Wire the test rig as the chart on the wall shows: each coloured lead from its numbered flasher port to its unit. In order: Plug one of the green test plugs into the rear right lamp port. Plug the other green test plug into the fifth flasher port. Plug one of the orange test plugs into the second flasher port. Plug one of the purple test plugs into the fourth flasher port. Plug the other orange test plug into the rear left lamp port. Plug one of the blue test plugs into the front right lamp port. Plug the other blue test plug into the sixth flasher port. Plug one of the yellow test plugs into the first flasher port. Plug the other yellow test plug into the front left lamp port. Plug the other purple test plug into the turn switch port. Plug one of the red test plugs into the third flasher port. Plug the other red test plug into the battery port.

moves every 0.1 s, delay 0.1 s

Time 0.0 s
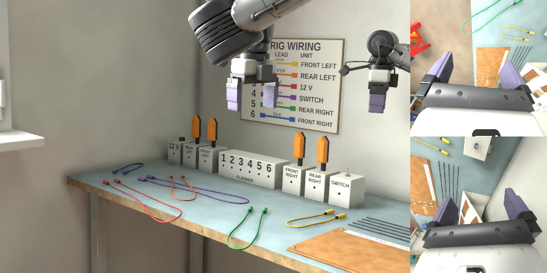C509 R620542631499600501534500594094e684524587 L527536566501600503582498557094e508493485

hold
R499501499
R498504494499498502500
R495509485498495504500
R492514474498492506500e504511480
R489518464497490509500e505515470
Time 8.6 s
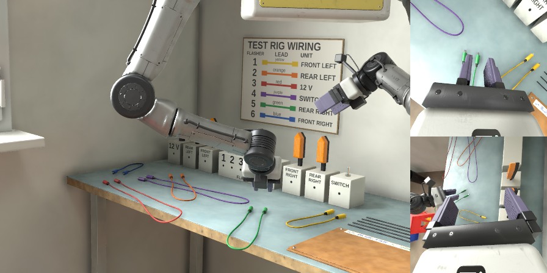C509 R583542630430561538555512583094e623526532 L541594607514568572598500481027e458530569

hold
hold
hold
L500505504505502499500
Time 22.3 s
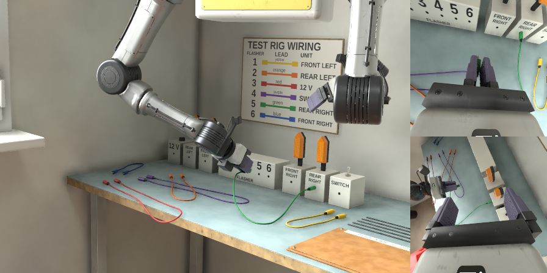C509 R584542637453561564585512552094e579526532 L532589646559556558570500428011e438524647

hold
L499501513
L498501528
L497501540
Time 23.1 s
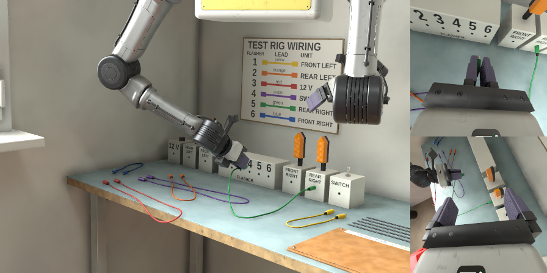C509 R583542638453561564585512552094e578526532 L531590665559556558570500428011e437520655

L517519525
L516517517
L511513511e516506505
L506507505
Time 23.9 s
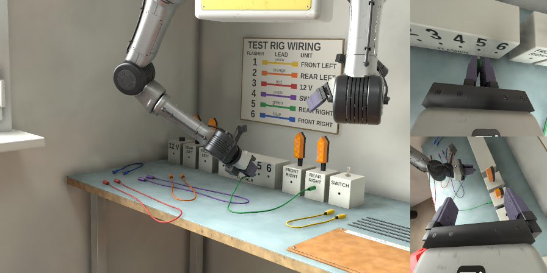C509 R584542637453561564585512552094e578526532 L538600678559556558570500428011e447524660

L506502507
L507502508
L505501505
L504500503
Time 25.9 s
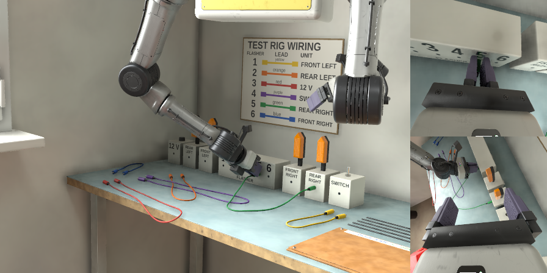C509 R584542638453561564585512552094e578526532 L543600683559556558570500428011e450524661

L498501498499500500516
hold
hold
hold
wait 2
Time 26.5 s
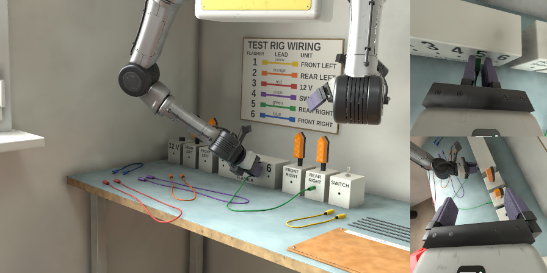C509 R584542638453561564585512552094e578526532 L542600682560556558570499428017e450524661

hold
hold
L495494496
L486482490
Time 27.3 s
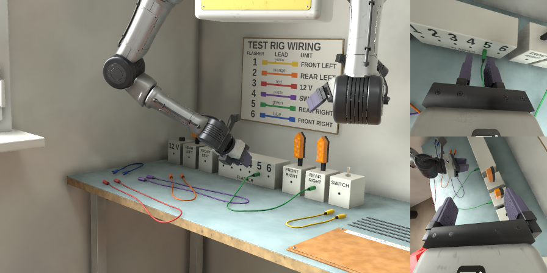C509 R584542638453561564585512552094e579526532 L530590678554557562575500434027e439519660

L464499517499482501500
L467502519498481501500
L468502517498481501500
L469502516498481501500
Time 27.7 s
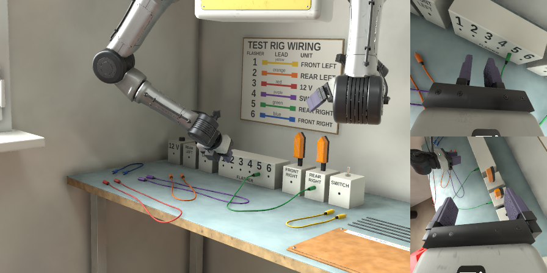C509 R584542637453561564585512552094e579526532 L515589685536560572590500456027e432515658

L469502516498481501500
L470501516498481501500
L469501515498481500500
L469502515499482500500
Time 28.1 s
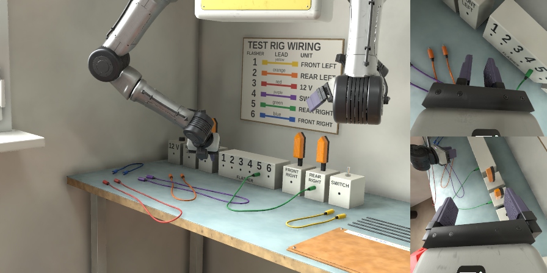C509 R584542638453561564585512552094e579526532 L502590691514562577598500482027e429514656

L467503516498482501500
L467504516498481501500
L471508514498483500500
L478516510499487500500e504503501
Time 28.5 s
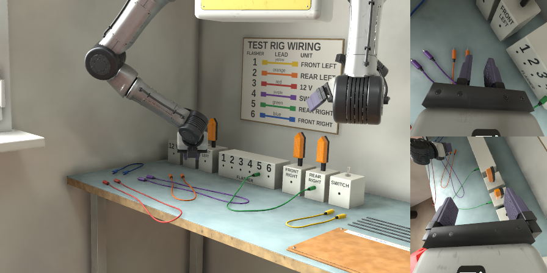C509 R583542638453561564585512552094e578526532 L488591698493564576600500509027e427512655

L486516506499492500500
L495508503
hold
L500500500
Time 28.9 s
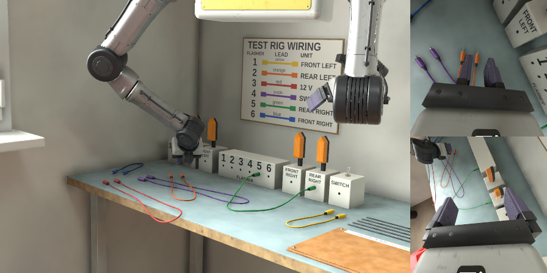C509 R584542638453561564585512552094e578526532 L483596700486565574598500519027e428513655

hold
L500506503503500501500
L500517508509500502500
L500524510510501501500
L500523510506501501500
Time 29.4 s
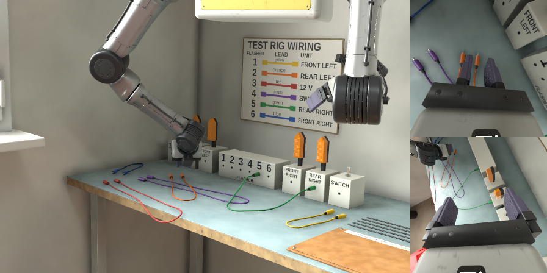C509 R583542638453561564585512552094e578526532 L482600702484560578598500519027e431516655

L498518509
L498514507
L499509503
L500504501
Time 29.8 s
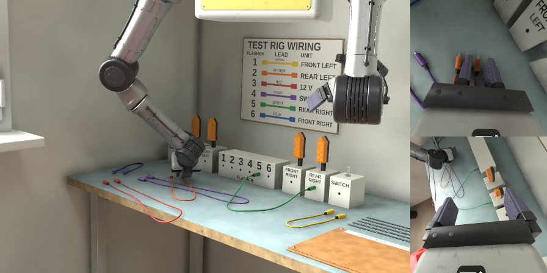C509 R584542638453561564585512552094e578526532 L482608706485556582598500518027e437521654

hold
hold
L500500500500500500473
hold
hold
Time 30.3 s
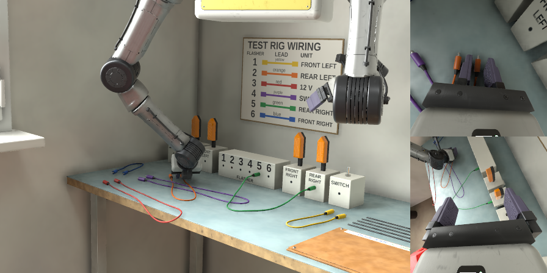C509 R584542638453561564585512552094e578526532 L482609706485556581598500518027e438521654

hold
hold
hold
hold
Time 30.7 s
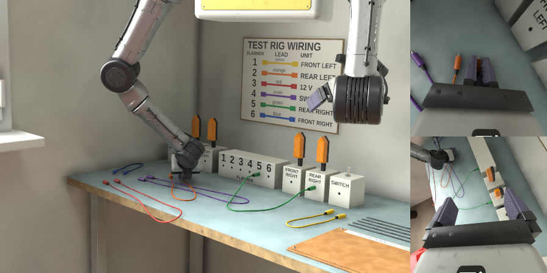C509 R584542638453561564585512552094e578526532 L482609706485556581598500518011e438521654

hold
L500498500
L500488500
L501476500
L502463499500502500500
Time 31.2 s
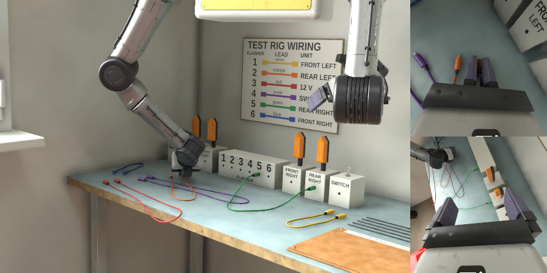C509 R584542637453561564585512552094e578526532 L482605706485556581598500518011e436520654

L506456497500505500500
L512465494501511500500
L517480492501516500500
L519492490501519500500
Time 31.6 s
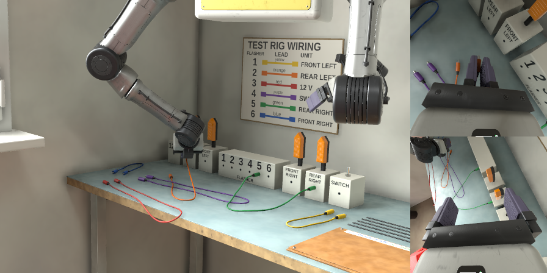C509 R583542638453561564585512552094e579526532 L486590704494556583600500507011e427513656

L519498490500520499500
L518501491500520500500
L517501491500520500500
L517500491500519500500
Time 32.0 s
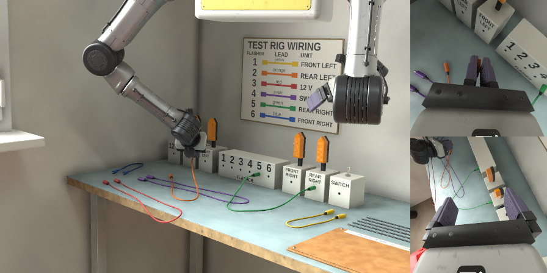C509 R584542638453561564585512552094e578526532 L494589700518556581598500478011e425510658

L516500491500519500500e498493509
L516501491500520500500
L517501490500520500500
L519503490500519500500
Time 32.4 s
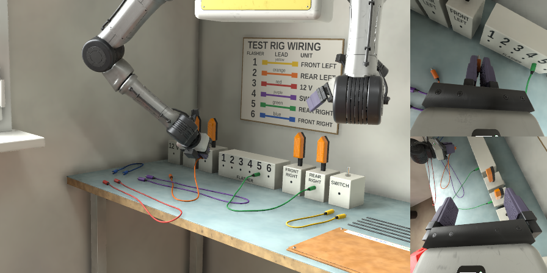C509 R584542638453561564585512552094e578526532 L501590696540556573587501451011e424507661

L522506493499519500500
L527514503499516500500
L530521512500512500500
L526522515500507499500
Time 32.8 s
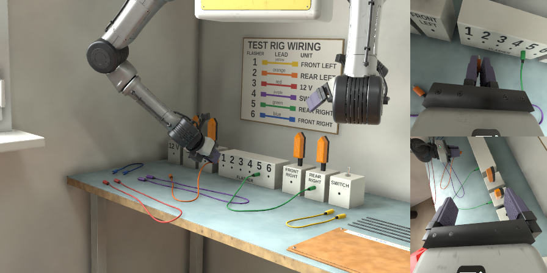C509 R583542638453561564585512552094e578526532 L511594695557556560573500431011e427508663

L518517513
L507509507
hold
hold
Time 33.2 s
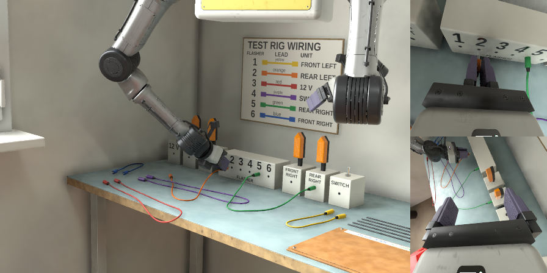C509 R584542638453561564585512552094e578526532 L517600700560556558570500428011e435514665

hold
L504501504
L507501507500500501500
L508500507
L505500505
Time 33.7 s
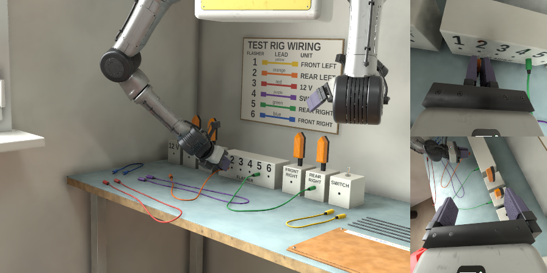C509 R584542637453561564585512552094e578526532 L519600701559556558570500428011e437514666

L503500504
L504500505
L506499506
L508497508
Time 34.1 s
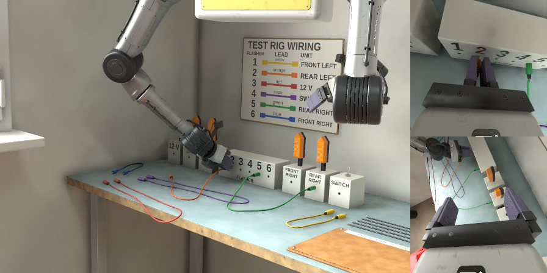C509 R583542637453561564585512552094e579526532 L520600703559556558570500428011e438515667

L510497510
L511496511
hold
L509497509
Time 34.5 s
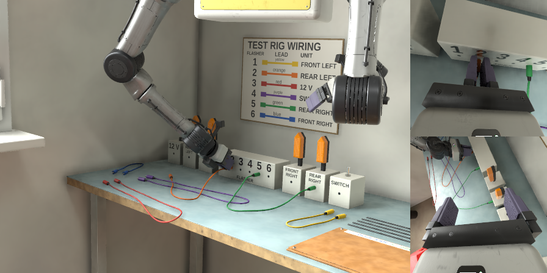C509 R583542637453561564585512552094e579526532 L521600704558558557570500428011e439515668

hold
L507497507
L505499505
L502500502
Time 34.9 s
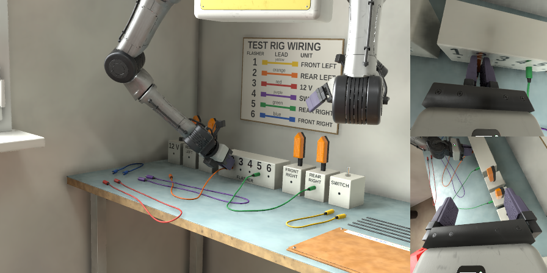C509 R583542637453561564585512552094e578526532 L522600704558558557570500428011e439515668

L500501500
L499501498
L498501498
hold
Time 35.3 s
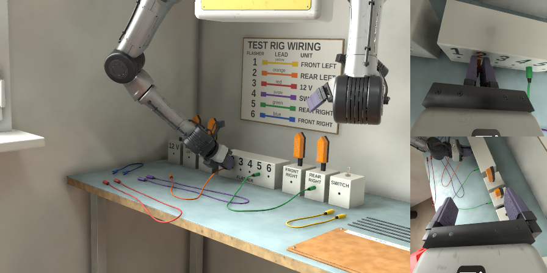C509 R584542638453561564585512552094e578526532 L522600704559556558570500428011e439515667

hold
L498501498499500500516
hold
hold
hold
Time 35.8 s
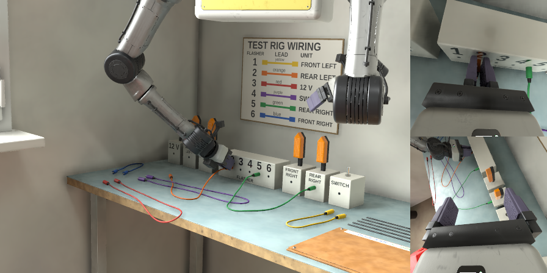C509 R584542638453561564585512552094e578526532 L522600704560556558570500428011e439515667

hold
L500500500
hold
hold
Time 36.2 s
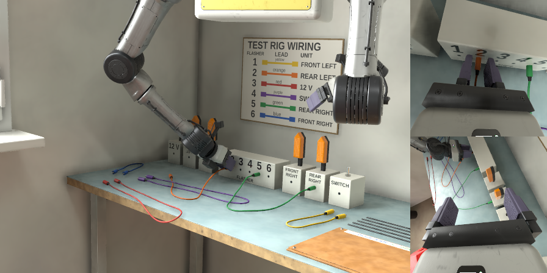C509 R584542638453561564585512552094e579526532 L521600704559556558570500428027e438515667

L495494496
L487482489
L474475484500495501500e472480499
L463474484500486501500
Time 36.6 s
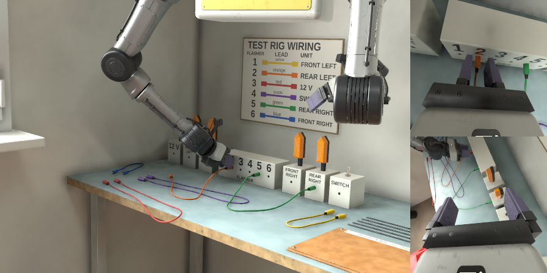C509 R584542638453561564585512552094e579526532 L519597702559556558570500428027e435513666

L460480489499478501500
L460491496499472501500
L462499501499468501500
L464501502498467500500
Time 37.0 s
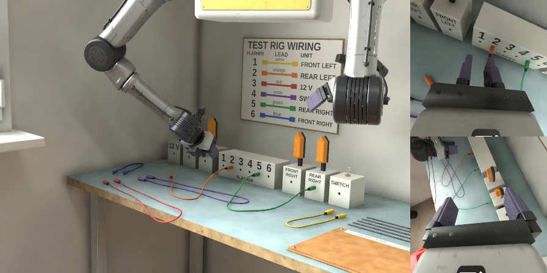C509 R583542637453561564585512552094e579526532 L503589697540558571587500451027e425507662

L466501502498466500500
L467502502498466501500
L468502500498466500500
L467502499498466500500e505507493
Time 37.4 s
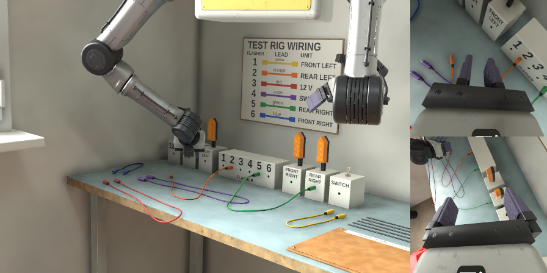C509 R583542638453561564585512552094e579526532 L488589698502560580600500497027e424510657

L467502499498467500500
L467501500499467500500
L466502498499466500500
L465504497498466499500
